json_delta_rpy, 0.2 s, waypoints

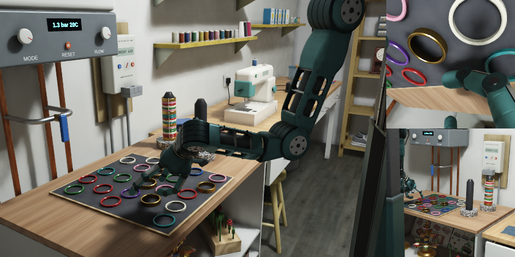R 510 125 63, 45 1 -89, -20 98 -10, 94, tips 0 -80 153, -2 -1 144, -73 42 153. Base. Camera 224 960 523, 21 -93 -30, -98 -22 0

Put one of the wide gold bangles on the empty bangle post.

{"arm": {"position": {"x": 0.1, "y": 0.0, "z": -22.3}, "thumb": {"thumb_x": 0.0, "thumb_y": 0.4, "thumb_z": 0.0}, "index": {"index_x": 0.4, "index_y": -0.2, "index_z": 0.0}, "middle": {"middle_x": 0.1, "middle_y": 0.0, "middle_z": 0.0}}, "base": {"forward": -0.7, "left": 0.0, "turn_left": 0.0}}
